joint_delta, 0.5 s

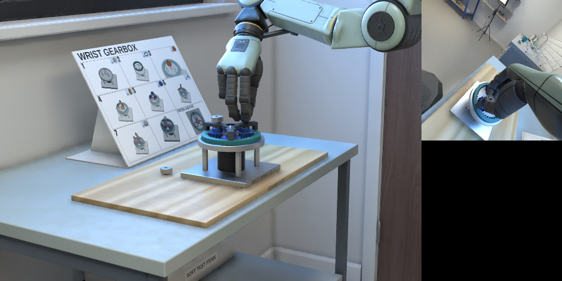R joints 3 8 94 39 -111 -97, 463 91 147, 0 2 -100, -27 96 2, 17, tips 20 37 148, 30 73 149, 8 73 150, -13 52 68. Torso joints 820. Camera -422 1288 451, 62 -75 -24, -78 -63 -2

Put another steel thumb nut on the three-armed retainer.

R521405611485668747485t501517495i499492498m500490496r500500499
